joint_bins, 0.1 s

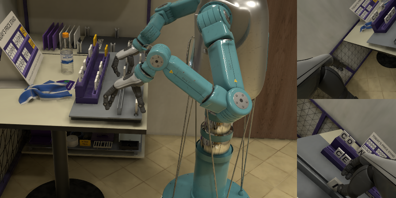R joints 69 21 -91 112 22 -83 83, 446 -5 882, 6 1 -100, 98 20 6, 24, tips 15 28 124, 24 66 126, 6 66 125. L joints -24 39 54 134 63 -87 -1, 304 464 974, 0 0 -100, -100 0 0, 96, tips 15 12 123, 21 -106 124, 4 -106 125. Torso joints 324. Base. Camera 1 1589 1599, 18 -87 -45, -97 -22 4

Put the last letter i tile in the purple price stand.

125 129 126 125 124 133 127 52 128 131 128 128 124 128 128 126 128 128 128 128 128 128 128 128 255 128 128 128 128 128 128 128 128 128 128 128 128 128
